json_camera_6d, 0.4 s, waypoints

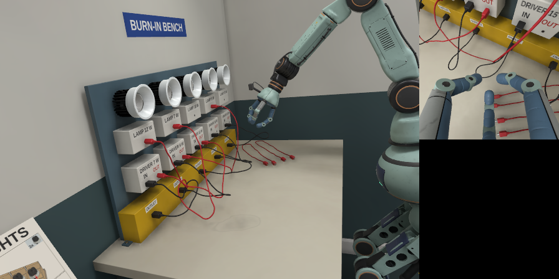R 186 -74 1265, -50 85 13, 34 6 94, 29, tips 0 -22 146, 20 11 146, -19 11 147. Base. Camera 1298, -13 -95 -27
{"arm": {"position": [0.186, -0.074, 1.265], "rotation": [-0.794, -0.517, 0.321, 0.341, 0.060, 0.938], "gripper": 0.029, "thumb": [0.000, -0.022, 0.146], "index": [0.020, 0.011, 0.146], "middle": [-0.019, 0.011, 0.147]}, "base": [0.000, 0.000, 0.000]}

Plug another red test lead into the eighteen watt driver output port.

{"arm": {"position": [0.245, -0.039, 1.330], "rotation": [-0.985, -0.148, 0.092, 0.055, 0.241, 0.969], "gripper": 0.028, "thumb": [0.000, -0.022, 0.146], "index": [0.020, 0.011, 0.146], "middle": [-0.019, 0.011, 0.147]}, "base": [0.000, 0.000, 0.000]}
